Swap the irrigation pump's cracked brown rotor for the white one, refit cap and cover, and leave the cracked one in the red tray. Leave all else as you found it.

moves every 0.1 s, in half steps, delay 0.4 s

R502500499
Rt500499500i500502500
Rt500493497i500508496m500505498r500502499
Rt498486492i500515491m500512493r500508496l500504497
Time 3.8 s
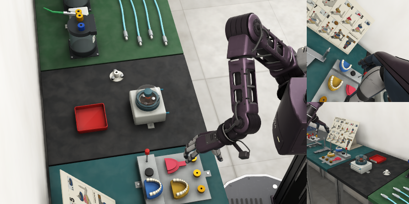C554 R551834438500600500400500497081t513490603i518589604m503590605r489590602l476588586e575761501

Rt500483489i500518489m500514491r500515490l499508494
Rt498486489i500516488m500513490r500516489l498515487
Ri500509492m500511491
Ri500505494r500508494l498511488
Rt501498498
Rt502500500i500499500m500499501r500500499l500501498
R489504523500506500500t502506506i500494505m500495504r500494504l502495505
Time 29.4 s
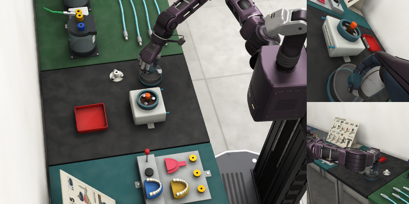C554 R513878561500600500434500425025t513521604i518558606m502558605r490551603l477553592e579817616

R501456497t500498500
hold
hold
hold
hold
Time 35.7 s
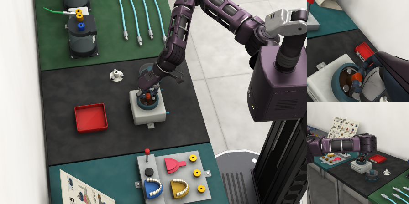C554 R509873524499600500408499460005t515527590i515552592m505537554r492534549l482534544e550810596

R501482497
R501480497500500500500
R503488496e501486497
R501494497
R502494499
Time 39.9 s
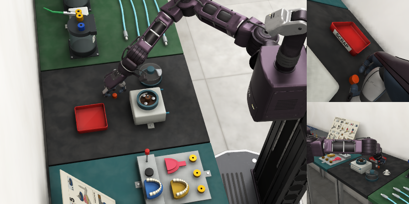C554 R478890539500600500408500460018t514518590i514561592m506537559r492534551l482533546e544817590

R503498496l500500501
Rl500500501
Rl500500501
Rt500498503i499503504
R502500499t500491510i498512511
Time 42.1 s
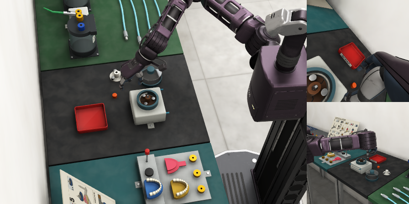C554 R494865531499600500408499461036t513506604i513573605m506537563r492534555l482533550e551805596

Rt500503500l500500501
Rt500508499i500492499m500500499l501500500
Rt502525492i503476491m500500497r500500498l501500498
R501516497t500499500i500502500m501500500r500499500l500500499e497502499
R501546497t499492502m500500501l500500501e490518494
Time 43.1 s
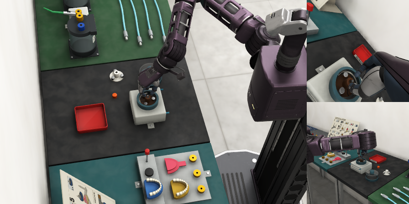C554 R510869524500600500408500461011t513522604i513556605m505537562r492533555l482533550e550806596

Rt502514496i502486496m500500497r500500498l500500498
Rt502518494i502482493r500500497
Rm500500497l501500498
Rt502517494m500500497r500500498l501500498
R502498499i503483494r500500498
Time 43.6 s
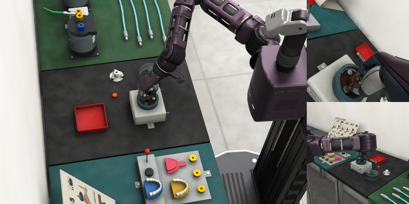C554 R510872524500600500408500460007t512526604i513553605m505537562r492534555l482533550e549808595

R502492499m500500497r500500498l500500498
R502482499
R501468497m500500498r500500498l500500498
R501454497m500500498r500500498
R501444497
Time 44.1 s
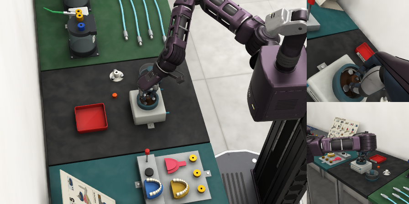C554 R510872524500600500408500460005t513527604i513552605m505537557r492533551l483533547e549808596

R496442497
R464456490m500501498r499501499l500501499e495472485
R427478481e474480464
R397506473
R389524471
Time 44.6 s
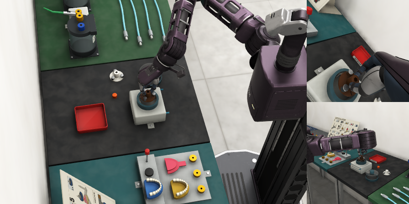C554 R509863524500600500408500460005t513527604i513552605m506537554r492533549l482533544e551804596

R384538470t500517494r500501499l500501499
R385542472
R385544472e451532419
R387542471
R401542474
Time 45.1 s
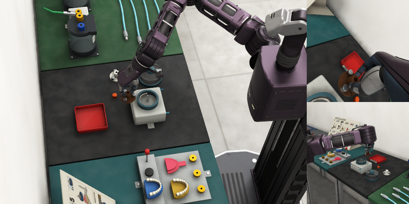C554 R489862519501600500408501460006t513527604i513552605m506538552r491534548l482534544e544802587

R421540478
R455528488
R482512495
hold
hold
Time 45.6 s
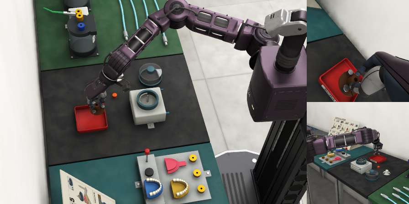C554 R462872512501600500408501460006t512527604i513552605m506538552r492535547l482535543e533811568

R502500499
hold
R502504499
R499528498
R497552499
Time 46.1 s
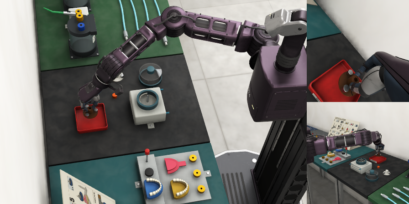C554 R458875512500600500408500460006t512527604i513552605m506538552r492535547l482535543e531815562

R499556498
R499542498
R502520499
hold
R504502498
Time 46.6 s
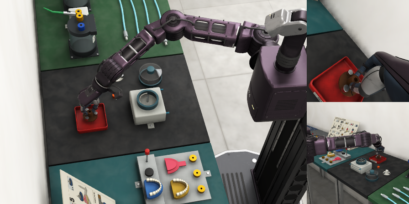C554 R457880512500600500408500461006t512527604i513552605m506538552r492535547l482535543e530819561

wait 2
R502500499t501508498i502491497r500501500
Rt501500500i500499500r500500499
R502498499t500498500i500502500r500499500
R504492505t500496500i500504500r500499500
R514472529t500494500i500506500m500500502r500500501l500500501
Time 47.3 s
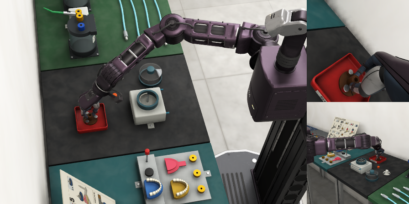C554 R457885512500600500408500460006t512527604i513552605m506538552r492535547l482535543e530822560

R526454556i500506500m500500505r500500505l501498502
R542456589i499503500r500499504l500498504e534454595
R550474607i500501500m500500505l500499503
R553486617m500500504r500501503l500500502
R554490618m500500502r500500504l500501503
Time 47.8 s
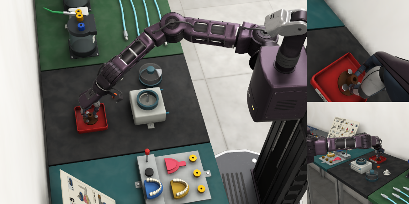C554 R458885512500600500408500460011t512523604i513556605m506538552r492534547l482535543e531821563

R554490618m500500502r500501503
R553490617r500500502l500500501e571496586
R548494608r500500501l500500501e566496570
R543498590m500500501
R528502555
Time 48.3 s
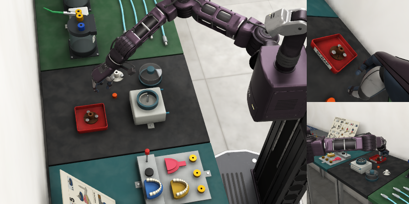C554 R469877539499600500408499461017t512519604i513560605m506538560r492534553l482533547e542814587

R512500521l501499501
Rm500499501
hold
hold
R499526498
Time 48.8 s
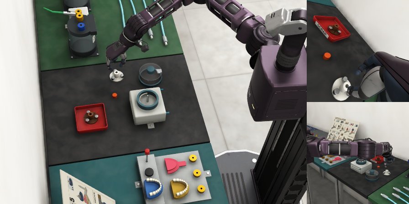C554 R480876563499600499408499460017t512519604i513560605m506537561r492534555l482534549e557814604

R497550499
R497554499
R500540500
R502520499
hold
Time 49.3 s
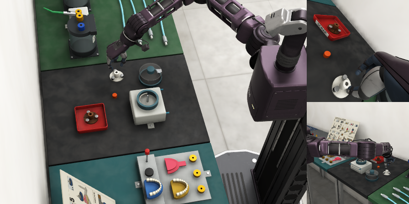C554 R480878563500600500408500460017t512519604i513560605m506536562r492534555l482533550e557815603

hold
Rt501505500i500495500
hold
Rt500504500i500494500
Rt500504500i500494500
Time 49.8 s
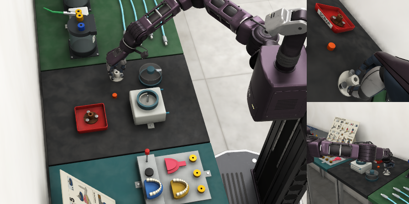C554 R479887564500600500408500460017t512519604i513560605m506536562r492534555l482533550e555818602

Ri500494500
Rt500504500i501494500
Rt500503499i501495498
Rt501510497i502489496m500500498r500500498l500500498
Rt502517494i503484493m500500497
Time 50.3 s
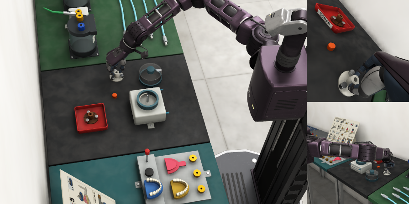C554 R479886564500600500408500460008t513524604i513553606m506536562r492534555l482533550e555818602

Rt502518494i503484494r500500497l501500498
Rt501518494i502483493m500500497l501500498
Rt502518494m500500497r500500498
Rr500500498l500500498
Rm500500497r500500498l500500498
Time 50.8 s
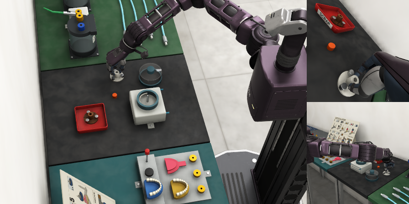C554 R479886564500600500408500460006t513525604i514551605m506537560r492534554l482533548e555818602

hold
Rt503518494m500500498r500500498l500500498
R506486493m500500498r500500498
R511464486
R525444468500496500500
R543434446500490500500m500501499r500501499l500501499
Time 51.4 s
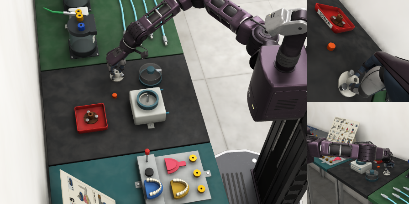C554 R479886564500600500408500460006t512525604i513550605m506537555r492534551l483533545e555818602

R556432427500482500500e516470510
R563434417500478500500e508468503
R565440417502474499500e504470500
R566442416500472500500r499501499l500501500e500472496
R566444414499472498500
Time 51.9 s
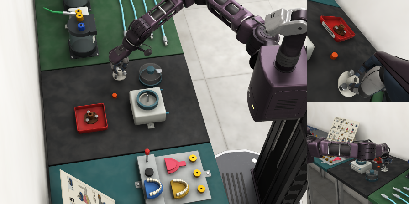C554 R482879560500600500409500459006t513525604i513550605m506537554r492533549l482533544e558815604

R568450410499474498500
R564472415499476498500
R554504431500478500500
R535518453500484500500
R517514479
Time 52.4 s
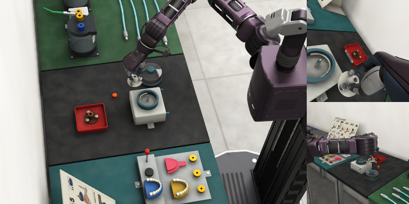C554 R499863538499600500420499440006t513525604i513550605m506538553r492535547l482535543e559808604

R506504493
hold
hold
R501502497500506500500
R498506496500510500500
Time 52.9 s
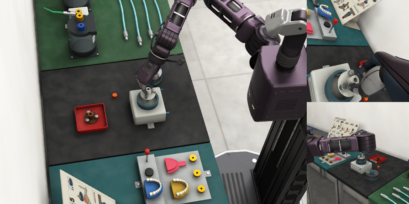C554 R509861524499600500430500428006t513525604i513550605m506538553r491535547l482535543e555806600

R500514496500508500500
R501520497
R502526499
R502528499
R502528499
